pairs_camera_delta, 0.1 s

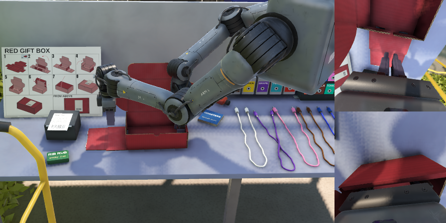R 48 89 1637, -3 83 55, 8 56 -83, 80. L -221 37 1565, -2 83 56, 8 56 -83, 12. Base. Camera 997, 2 -83 -56

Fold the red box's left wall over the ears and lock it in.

R: position x=+1 y=+1 z=-3 rotation rx=+0.0 ry=+0.0 rz=+0.1 | L: position x=-1 y=+0 z=+0 | base forward=+0 left=+0 turn_left=+0.0
